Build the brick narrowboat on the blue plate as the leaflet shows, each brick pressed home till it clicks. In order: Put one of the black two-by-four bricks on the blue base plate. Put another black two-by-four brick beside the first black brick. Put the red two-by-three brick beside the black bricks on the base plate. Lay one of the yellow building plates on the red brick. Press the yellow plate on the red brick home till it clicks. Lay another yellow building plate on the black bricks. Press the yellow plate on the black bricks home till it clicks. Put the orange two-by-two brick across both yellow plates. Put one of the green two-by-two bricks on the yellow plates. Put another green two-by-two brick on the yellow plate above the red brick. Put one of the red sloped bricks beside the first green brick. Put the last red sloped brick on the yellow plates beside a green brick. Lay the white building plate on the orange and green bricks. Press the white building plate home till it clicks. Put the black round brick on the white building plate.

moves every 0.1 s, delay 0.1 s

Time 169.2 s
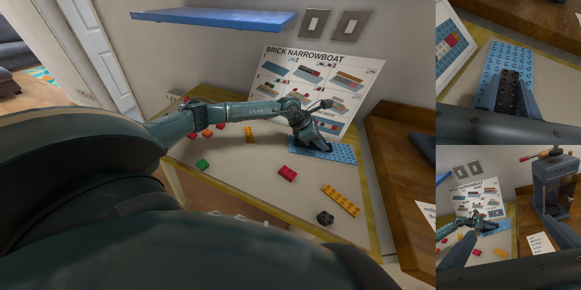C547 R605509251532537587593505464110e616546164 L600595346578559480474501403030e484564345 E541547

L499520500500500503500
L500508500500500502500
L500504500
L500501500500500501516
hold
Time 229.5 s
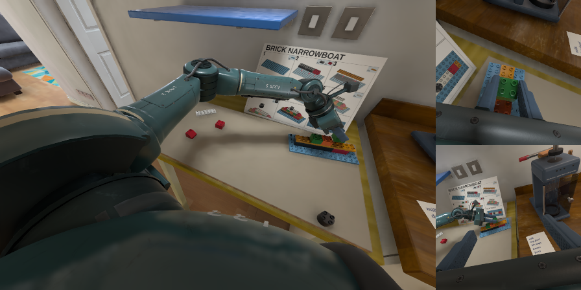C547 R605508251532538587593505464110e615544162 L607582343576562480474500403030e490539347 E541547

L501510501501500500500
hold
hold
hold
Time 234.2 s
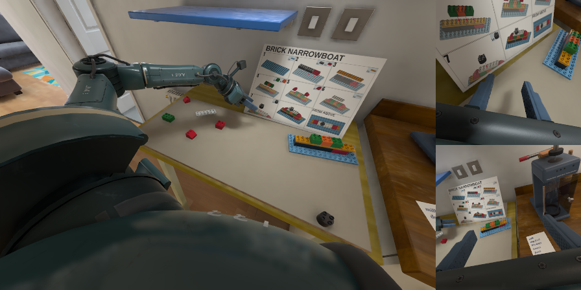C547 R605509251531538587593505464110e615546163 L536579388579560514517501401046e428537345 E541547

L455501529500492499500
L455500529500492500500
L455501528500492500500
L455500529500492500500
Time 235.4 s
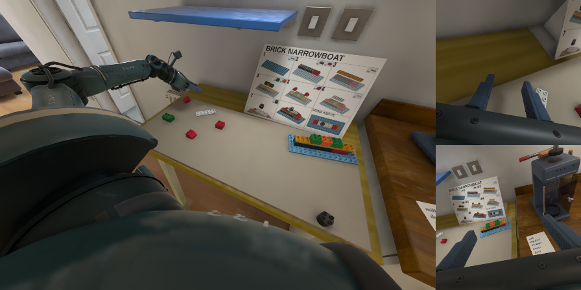C547 R605509251531538587593505464110e615546163 L475579425570558541550501413046e410538333 E541547

L464508522500494500500
L476513515501496500500
L488515507501497500500
L496511503
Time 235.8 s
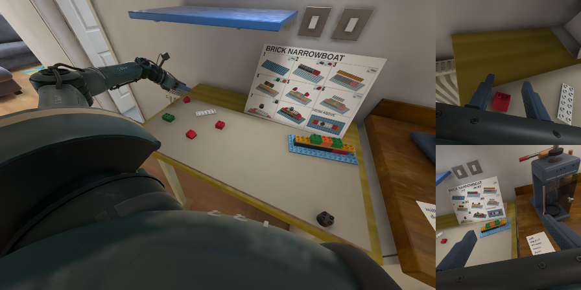C547 R605509251531538587593505464110e615546163 L462584433567558546556501417046e412539335 E541547

hold
hold
hold
L500507499500502500500
L500514498500505500500
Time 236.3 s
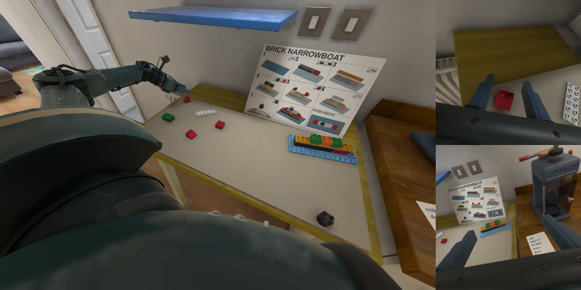C547 R605509251531538587593505464110e615545163 L461585434567558547557501418046e412540335 E541547

L500519497500506500500
L500519498500505499500
L500517499
L500512499500501500500
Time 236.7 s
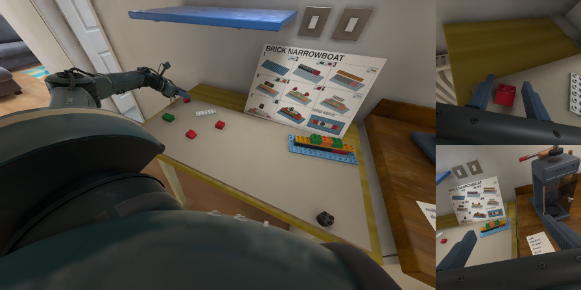C547 R605509251531538587593505464110e615545163 L461593433570557542551501414046e415543337 E541547

L500506500
L500502500
hold
L500500500500500500460
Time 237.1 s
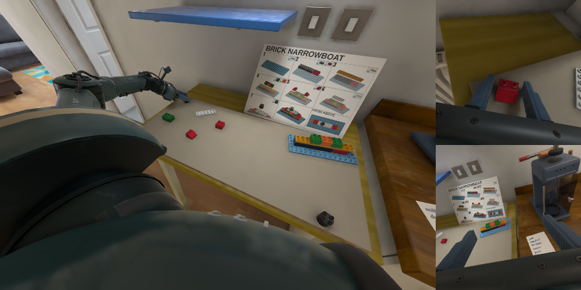C547 R605509251531538587593505464110e615546163 L461596433571557542550501414046e416544338 E541547

L500500500500500500460
L500500500500500500460
hold
hold
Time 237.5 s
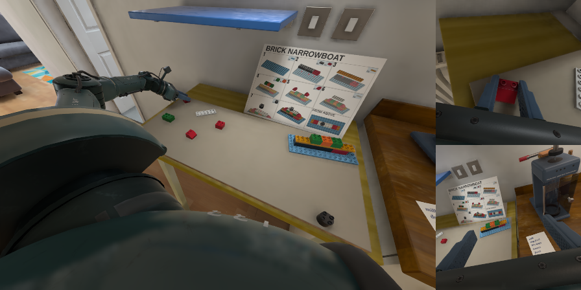C547 R605509251531538587593505464110e615546163 L461596433571557542550501414030e416544338 E541547

hold
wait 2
L501487500
L504474498500501500500
L515469489500504500500
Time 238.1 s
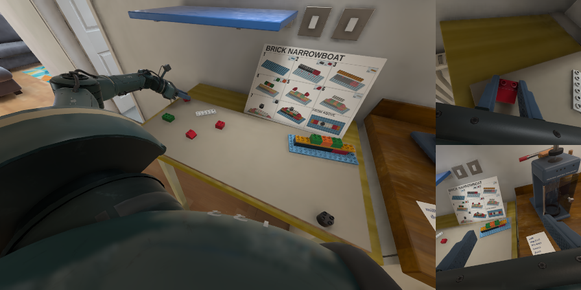C547 R605509251531538587593505464110e615546163 L462592433571557541550501413030e416543338 E541547

L529473481500506500500
L538482475500507500500
L543491471499508500500
L545496470500508500500
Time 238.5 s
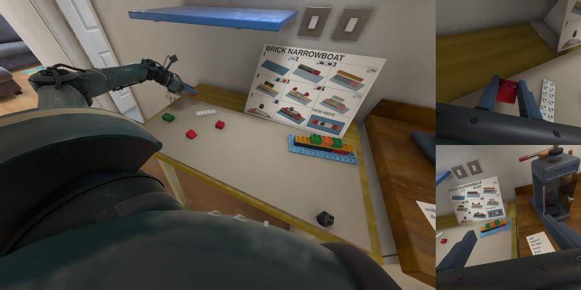C547 R605509251531538587593505464110e615545163 L475583424574558535542501409030e411540334 E541547

L545498470500508500500
L544498469500509500500
L545498469500509499500
L545498469500508499500
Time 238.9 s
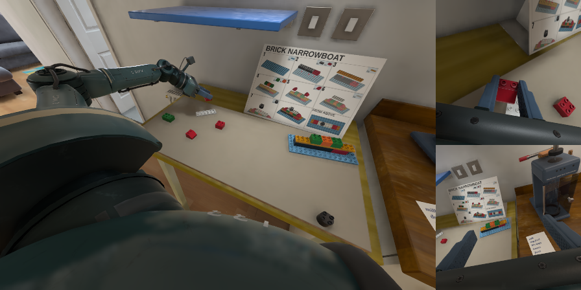C547 R605509251532538587593505464110e615545163 L495581410578558525530501405030e411539334 E541547

L545498469499508500500
L545498470499508500500e512499511
L545498470500509500500
L544498470500508500500
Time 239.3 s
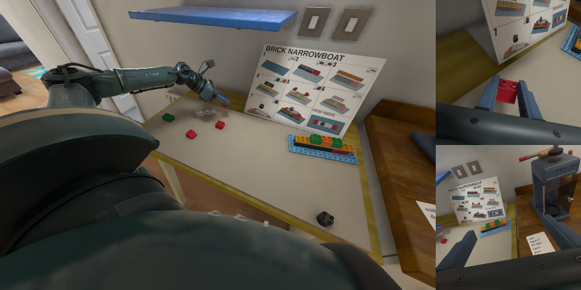C547 R605509251532538587593505464110e615546163 L515581397580558516519501402030e415540337 E541547

L544499469500508500500
L544498470500508499500
L544498470500508499500
L544498470500508500500
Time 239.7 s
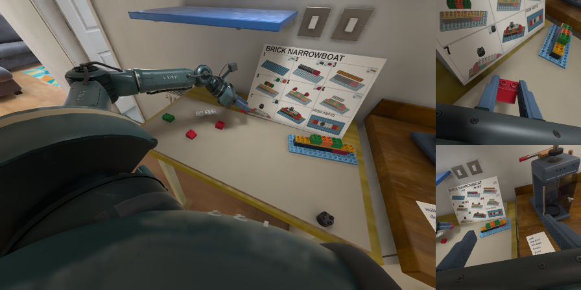C547 R605509251532538587593505464110e615546163 L534580384582557506506501400030e423541343 E541547

L544498469500509500500e530497514
L544498469500509500500e533497513
L544497470500508500500
L544498470500508500500
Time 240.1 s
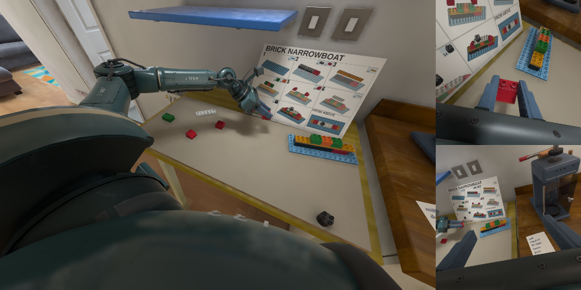C547 R605509251532538587593505464110e615545163 L554579370582557495493501400030e436540349 E541547

L543499470500508500500
L543499470500508500500
L543501471500508500500
L538506474500507499500
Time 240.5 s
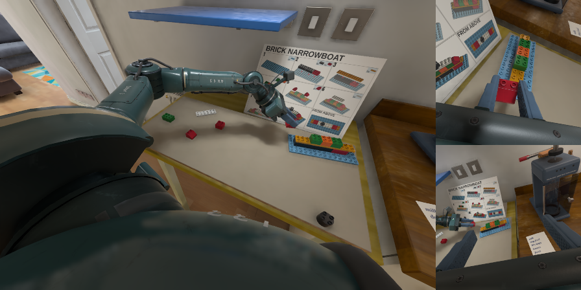C547 R605509251532538587593505464110e615546163 L573579357580558485481501402030e453541352 E541547

L530512479500505499500
L517516488500503500500
L506516495
L501510499
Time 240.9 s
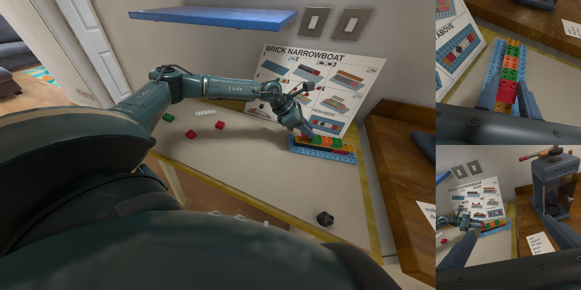C547 R605509251532538587593505464110e615546163 L584584350579558479474501403030e466544352 E541547

hold
hold
L501501500
L502502499
L502503499
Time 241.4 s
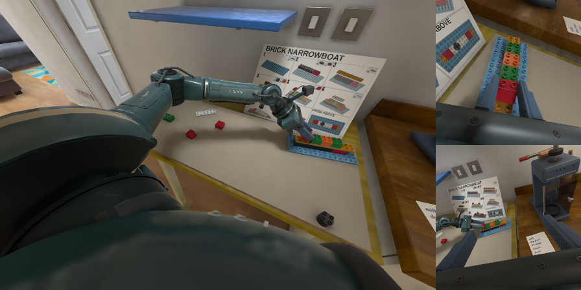C547 R605509251531538587593505464110e615546163 L585586350579558479474501403030e467546352 E541547

L501503500
L500504500
L500504500
L500507500
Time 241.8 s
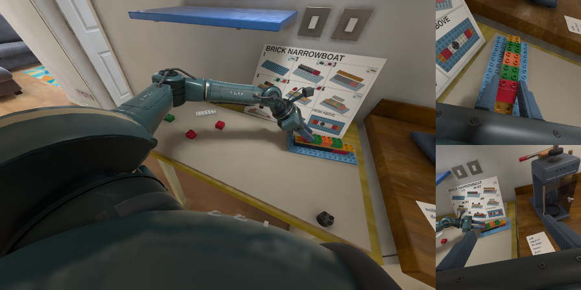C547 R605509251531538587593505464110e616546163 L585587349579557479474501403030e468546352 E541547

L499513500500500501500e503501500
L499519500501500503500
L499523500
L499524500
